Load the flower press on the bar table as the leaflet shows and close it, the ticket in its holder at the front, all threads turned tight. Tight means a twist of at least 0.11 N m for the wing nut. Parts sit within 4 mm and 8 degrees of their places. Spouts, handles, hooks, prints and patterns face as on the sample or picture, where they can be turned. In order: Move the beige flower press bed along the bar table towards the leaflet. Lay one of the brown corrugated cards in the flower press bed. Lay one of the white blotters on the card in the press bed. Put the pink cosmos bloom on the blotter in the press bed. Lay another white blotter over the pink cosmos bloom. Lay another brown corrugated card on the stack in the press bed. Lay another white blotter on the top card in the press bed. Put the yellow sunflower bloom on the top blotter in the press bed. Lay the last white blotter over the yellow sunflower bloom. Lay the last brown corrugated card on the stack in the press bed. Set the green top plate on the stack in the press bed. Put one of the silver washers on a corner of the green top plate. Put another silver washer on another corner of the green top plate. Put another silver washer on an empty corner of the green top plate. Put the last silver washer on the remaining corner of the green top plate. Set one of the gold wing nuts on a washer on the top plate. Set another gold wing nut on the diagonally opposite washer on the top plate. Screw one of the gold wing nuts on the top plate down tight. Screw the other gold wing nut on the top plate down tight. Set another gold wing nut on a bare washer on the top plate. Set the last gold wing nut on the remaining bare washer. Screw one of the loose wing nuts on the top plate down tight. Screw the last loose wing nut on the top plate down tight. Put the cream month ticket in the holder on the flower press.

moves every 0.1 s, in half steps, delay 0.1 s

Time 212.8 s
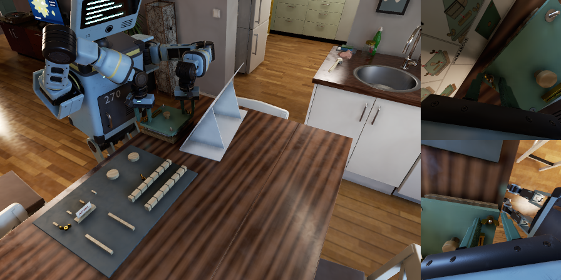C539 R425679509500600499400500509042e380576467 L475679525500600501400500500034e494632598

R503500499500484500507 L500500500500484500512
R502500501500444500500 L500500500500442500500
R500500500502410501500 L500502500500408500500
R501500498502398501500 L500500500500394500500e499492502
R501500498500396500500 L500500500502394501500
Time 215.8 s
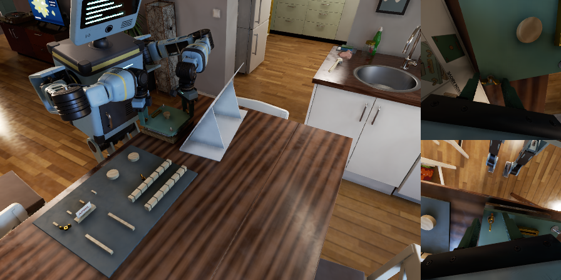C539 R425679509500600500507500600047e388615441 L475679525501600501432500574046e491618599

hold
hold
R500500500500500500461
R500500500500508500500 L498500499500500500483
R500500500500544500500
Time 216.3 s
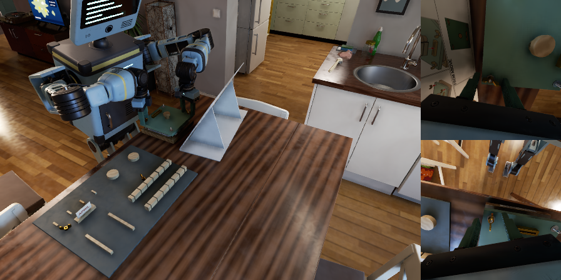C539 R425679509500600500508500600039e387615441 L475679525501600501418500558046e491617599

R500500500500582500500e496482505 L500500500500508500500
R500500500500600500500 L500500500500546500500
R500500500500604500500 L500500500500584500500e500506500
R500500500499604502497 L500500500500602500495
R500500500499604502500e496474509 L500500500500606500500
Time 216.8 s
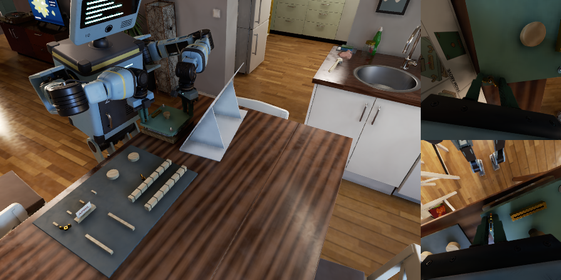C539 R425679509500600501571500570011e386611442 L475679525500600501441500581033e491618599

R500500500500604500500 L501500498500606500500
R498500499498602499500 L501500498500606500500e503510499
R498500499497604501500 L501500498499608502500
R498500499499604502500e496470514 L501500498500608500500
R498500499500604500500 L501500498500606500500e503506499
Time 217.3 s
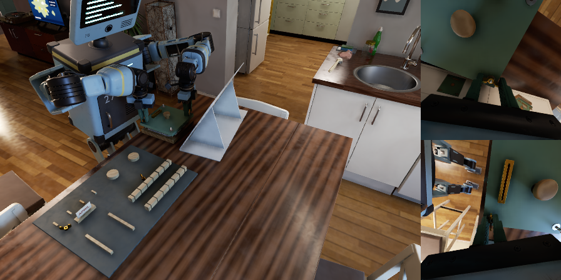C539 R425679509500600500598500479011e385604445 L475679525500600501538499593033e492622599

R498500499500604500500 L501500498498606499500
R498500499499604502500 L502500496498606499500
R497500501499602502500 L500500496500606500500e501508498
R497500501499602502500 L499500497500606500500
R497500501499604502500e494464524 L499500497499606502500
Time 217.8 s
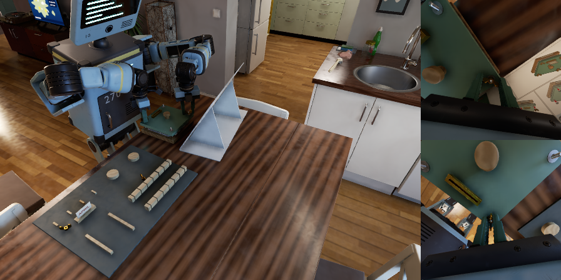C539 R425679509500600500537500407011e384597448 L475679525501600501599499517033e493624598

R498500499499604502500 L498500499499608502500
R498500499497604501500 L498500499498608499500e500506500
R497500501498604499500 L498500499500606500500
R497500501500604500500 L498500499500606500500
R497500501499602502500 L498500499499606502500e502506501
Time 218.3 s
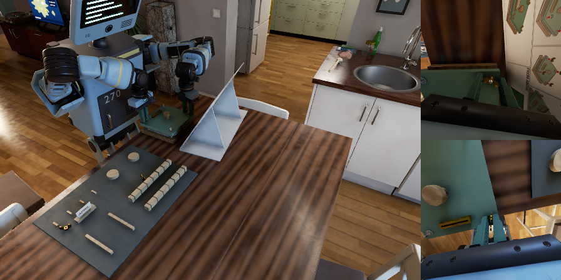C539 R425679509500600500442500418010e382587455 L475679525501600501567500426033e493627598

R497500501499602502500 L498500499499606502500
R497500501499604502500e492460544 L498500499500608500500
R497500501499596502500 L498500499500608500500e500506500
R499500502498560499500 L497500501498606499500
L497500501500606500500
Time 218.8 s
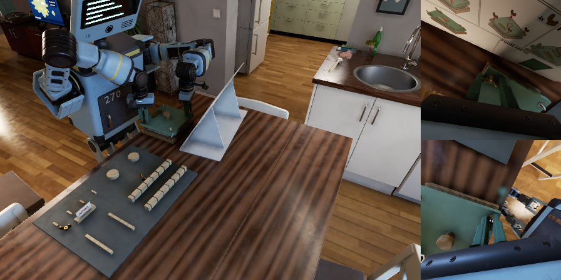C539 R425679509500600500400500500010e380578465 L475679524501600501472501404033e493629598

L497500501500606500500e502506501
R500500500501500503500 L497500501499606502500
L497500501499608502500
L497500501500600500500e500504500
L499500502500562500500
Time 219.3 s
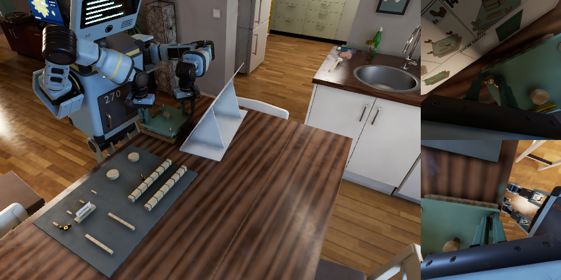C539 R425679509499600500400499510010e380577467 L475679524501600501404501473033e494631598

L500500500500490500500
hold
hold
L500500500500498500500
hold
L500500500500502500500
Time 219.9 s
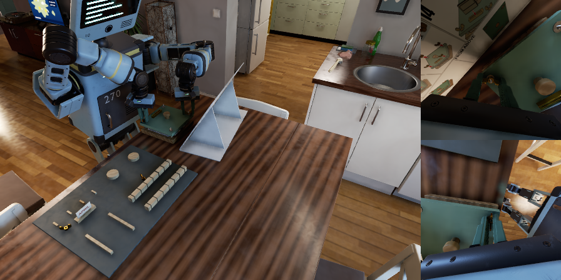C539 R425679509499600500400499510010e380577467 L475679525501600501401501485033e493631598

L500500500500532500500
L500500500500564500500
L500500500500552500500
hold
hold
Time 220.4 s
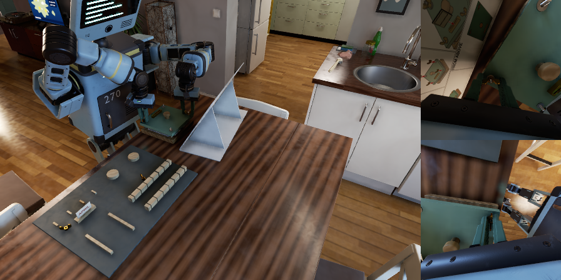C539 R425679509499600500400499510010e380577467 L475679525501600501401501517033e494632598

hold
L499500497500506500500e502518496
L500500500500510500500e501536494
Le502528496
L500500500
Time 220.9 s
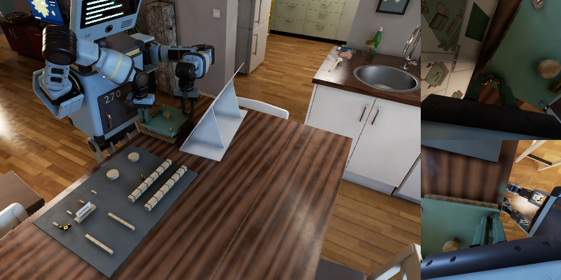C539 R425679509499600500400499510010e380577467 L475679525501600501402501521032e494636597

hold
hold
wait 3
R500500500500500500514 L500500500500502500514
hold
L500500500500500500500
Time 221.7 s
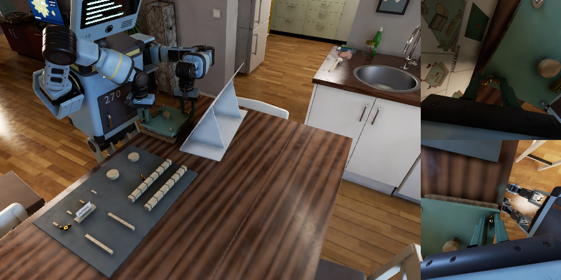C539 R425679509499600500400499510023e380577467 L475679525501600501402501522046e494637597

hold
R500500500500478500522 L500500500500480500500
R500500500500436500500 L500500500500444500500
R500500500503406499500 L501500498500420500500
R500500500503398499500 L501500498500412500500
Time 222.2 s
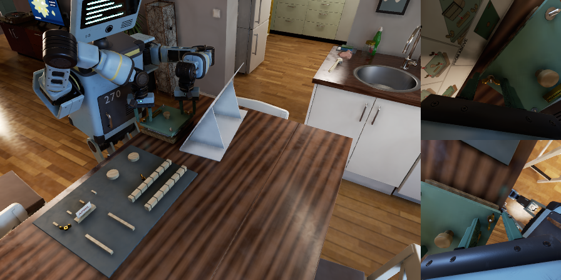C539 R425679509499600500402499478046e381579464 L475679525501600501400501494046e494637597

R501500498501398498500 L500500500500412500500
R500500500501398498500e506532470 L499500502500412500500e499492502
R499500502500398500500 L499500502500410500500
R500500500502398501500 L500498500500410500500
R501502498502396501500e507534475 L501500498500432500500
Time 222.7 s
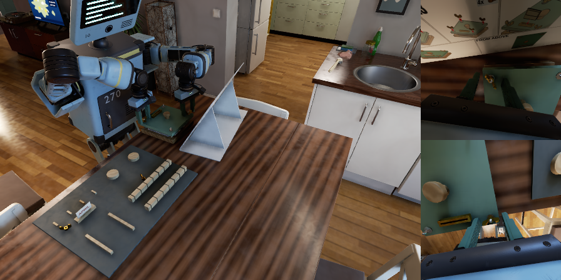C539 R425679509500600500464500407046e383589454 L475679525501600501438501421046e494636597

R501500498503396499500 L501500498500468500500
R499500502503398499500
R499500502501398498500e506528485
R500500500500420500500
R500500500500462500500
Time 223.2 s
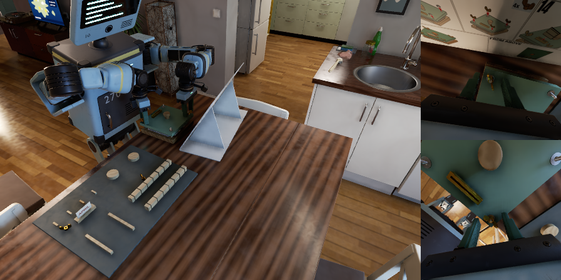C539 R425679509500600500555501417046e384598448 L475679524501600501458501409046e494636597

hold
hold
R500500500500500500462 L500500500500500500462
hold
hold
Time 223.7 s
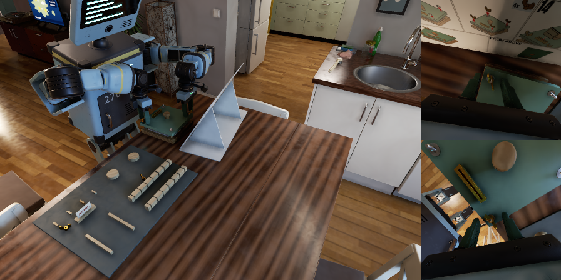C539 R425679509499600500563501422039e385599447 L475679525501600501457501410036e494636597

hold
hold
R500500500 L500500500500502500500
hold
L500500500500504500495
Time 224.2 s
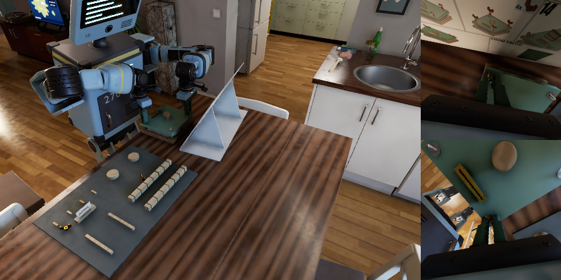C539 R425679509499600501563501422011e385599447 L475679524501600501460501408013e494636597

hold
hold
R500500500500532500497
R500500500500566500500
R501500498499578502500
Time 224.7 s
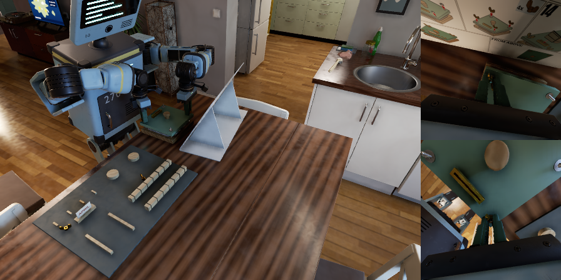C539 R425679509499600501549501413010e385599447 L475679524501600501461501408012e494636597

R501500498497578501500e496474515
R501500498497578501500
R501500498499574502500
R501500498500560500500
R501500498497546501500e496478514
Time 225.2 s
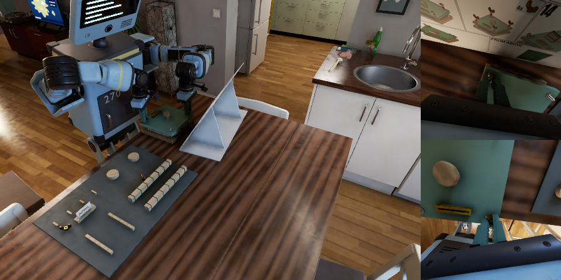C539 R425679509499600501480501402010e383593451 L475679524501600501461501408012e494636597

R501500498497538501500
R501500498500534500500
R501500498500496500500 L500500500500500500500
hold
hold
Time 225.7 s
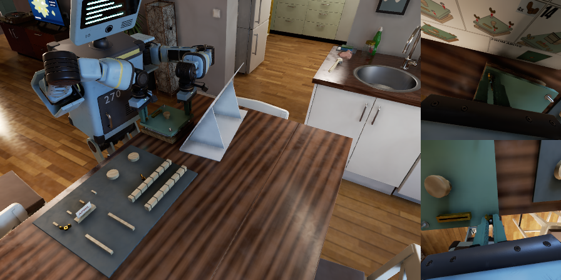C539 R425679509499600501464500407011e383590453 L475679524501600500464501407011e494636597

hold
hold
R500500500 L500500500500500500500
hold
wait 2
R500500500500500500510 L500500500500504500510
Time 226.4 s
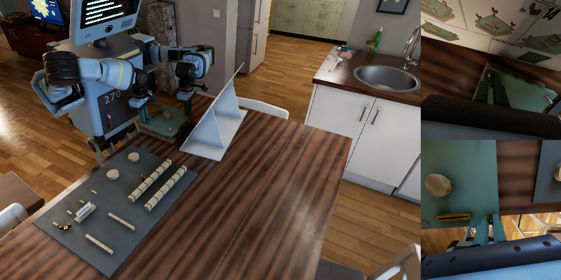C539 R425679509499600501464500407010e383590453 L475679524501600500465501406011e494636597

hold
hold
hold
hold
R501490498 L500490500500504500500
R501478498 L501478503500506500500
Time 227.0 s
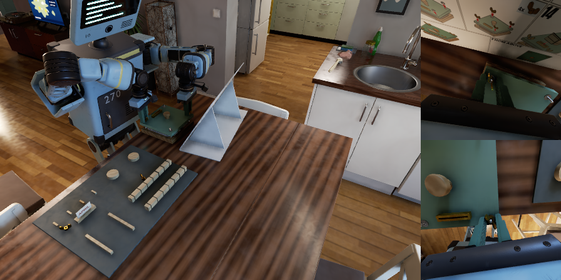C539 R425679509499600501464500407020e383590453 L475679524501600500464501407021e494636597

R501458492 L504456511500500500500
R501442483 L511438520500490500500e499460517
R504452465500504500500 L517438531500468500500e500454530
R509476443500510500500 L523452543502444501503e500466541
R512502420500514500500 L529468549502430501500e500478550
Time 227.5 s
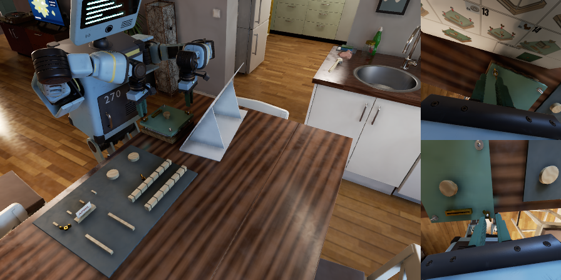C539 R425668505500600501463500407020e376588450 L478667528501600500472500404021e494629601

R516518407498516499500 L533470555500426500500e495464563
R516528400498516499500 L533476560502424501500e493468567
R515528400498516499500 L534472562500424500500e490480563
R515530400500516500500 L534474562500426500500e489490561
R515528400498516499500 L535474561500426500503e488490558
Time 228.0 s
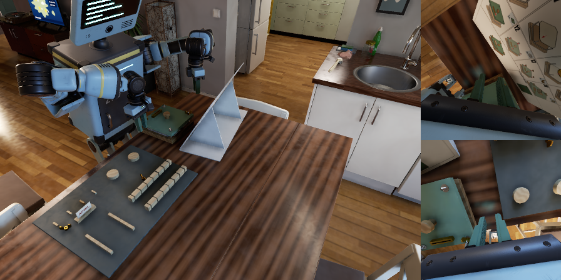C539 R429672480500600500450500414020e367595439 L486659544501600501541500409024e493622617

R515530400498514499500 L535476561502426501500e488494554
R516530400498514499500 L535474561502426501503e487496551
R517526399498516499500 L535472561500426500500e484496552
R515530400500516500500e491544476 L536476563500424500500e483496549
R515526404498514499500e492548477 L535474561500428500500
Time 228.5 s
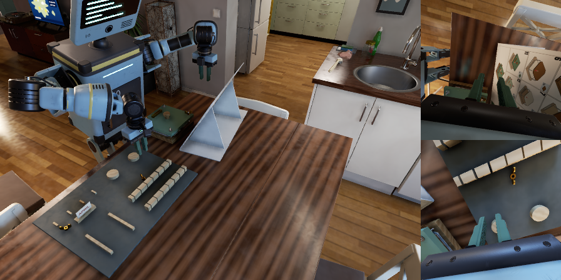C539 R433680452500600500437500422020e361603432 L496651561500600501591500458028e489620633

R513526410498514499500e497536486 L531476555502432501500
R510520430498512499500 L523482543502446501500
R507514457 L516490529500466500500
R504506480498502499500 L509494515500482500500
L504496506
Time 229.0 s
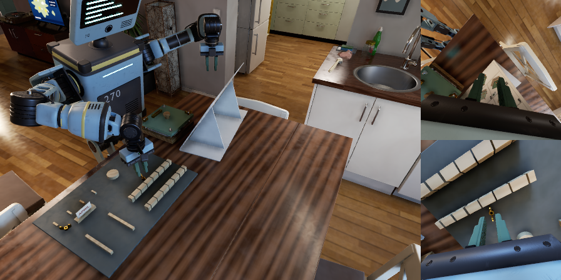C539 R436686431500600499429500429020e361612429 L503646574499600501599500512028e485619642

hold
R500500500
hold
R500506500
R501514503
R501522503
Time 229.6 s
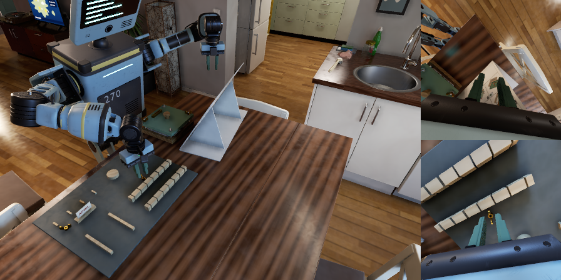C539 R436687430501600499429499430020e361612429 L503645575499600501599500514028e485619642

R500526500
R500524500
R500516500
R500508500
hold
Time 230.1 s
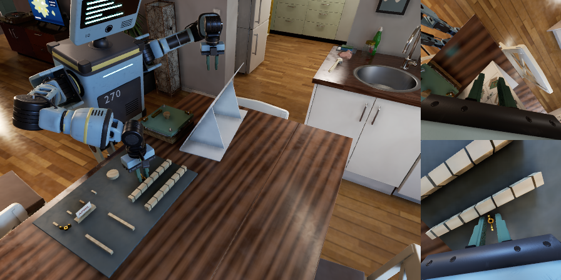C539 R436693430500600499429499429020e362615428 L503645575499600501599501514028e485619642

hold
R500500500502500501497
hold
R500500500500500500497
hold
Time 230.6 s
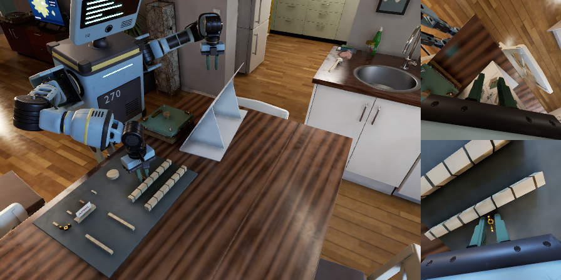C539 R436693430500600499429500429015e362615428 L503645575499600501599500514028e485619642

R500500500500500500497
hold
R500500500500500500497
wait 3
R500486500
R501470503
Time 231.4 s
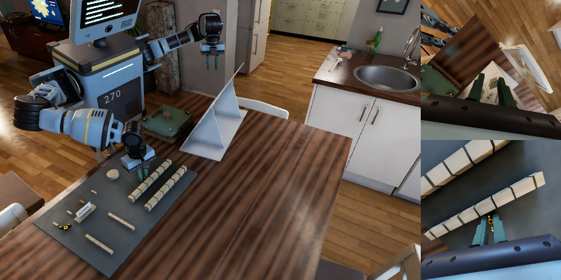C539 R436693430500600499429499429011e362615428 L503645575499600501599500514028e485619642

R500448515500498500500
R501436533499492502500
R503438560500480500500
R503454584500470500500e511468515
R504468597500464500500e518468519
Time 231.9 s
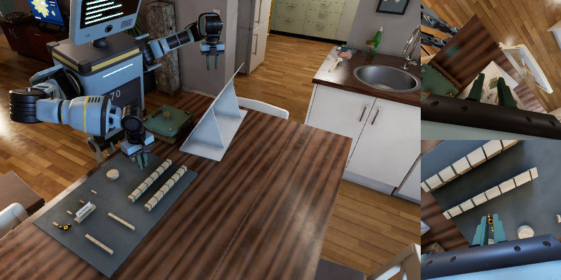C539 R436680438500600499435499424011e361609430 L503645575499600501599500514028e485619642

R504474602500464500500e525470522
R504478604500462500500
R505478605502458501500
R505482606502456501500
R505486606500458500500
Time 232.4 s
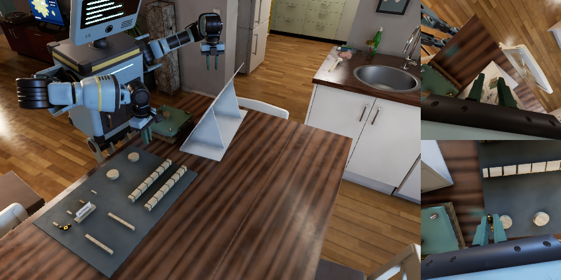C539 R438672466501600499466499406011e368602436 L503645575499600501599500514028e485620642

R505490606500462500500
R505492606502462501500
R505494606502464501500e554484547
R505496606500466500500
R505496606500468500500
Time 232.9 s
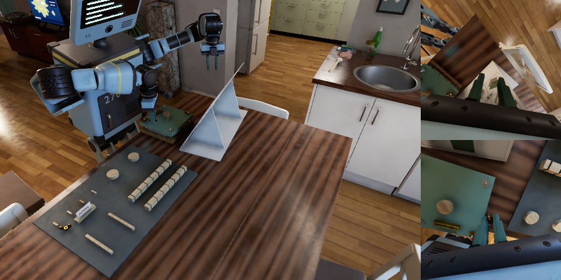C539 R439669495500600499503499400011e382598446 L503645575499600501599500514028e485620642

R505500606502468501500
R505500606502470501500
R505502606500472500500
R505502600501472498500
R503502588501474498500e538498564
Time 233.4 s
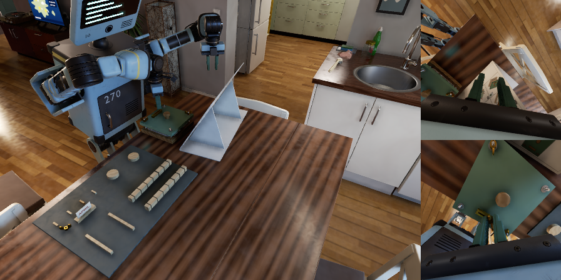C539 R440669525500600499532499405011e398596463 L503645575499600501599501514028e485619642

R503502564500482500500
R501502538500490500500
R501502518502494501500
R500500504
hold
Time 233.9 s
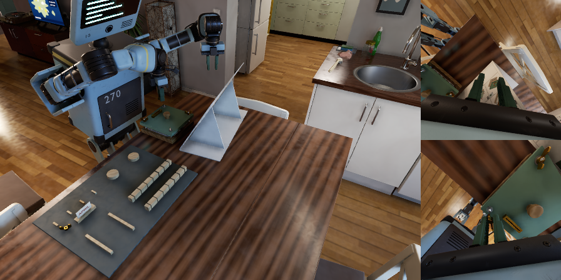C539 R441670541500600499547499412011e405597475 L503645575499600501599500514028e485620642

hold
R506510502
R508520506
R507526505
R504524502
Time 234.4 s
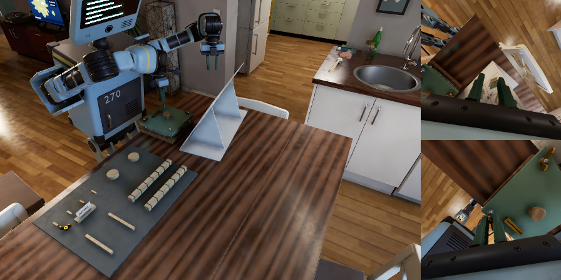C539 R442672541500600500547500412011e406598475 L503645575499600501599500514028e485620642

R500518500
R500512500
R500508500
R500508500
R500512500
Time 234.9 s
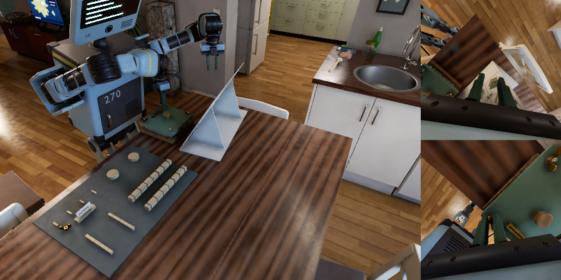C539 R443676542500600500547499412011e407600476 L503645575499600501599500514028e485620642

R500510500
R500508500
R500506500
hold
hold
